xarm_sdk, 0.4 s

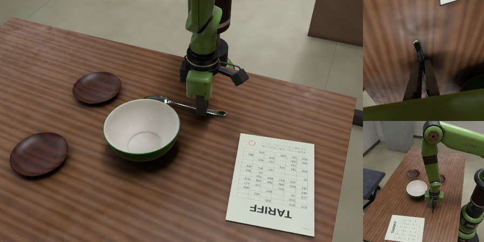R 134 260 682, 0 0 -100, 56 83 0, 10. Camera 396 833 1296, -24 -66 -71, -93 37 -3
arm.set_servo_cartesian([134.4, 259.5, 682.2, 179.9, -0.1, 146.1])
arm.set_gripper_position(78)

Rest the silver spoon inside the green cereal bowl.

arm.set_servo_cartesian([151.3, 277.6, 750.9, 179.7, -0.2, 140.2])
arm.set_gripper_position(0)
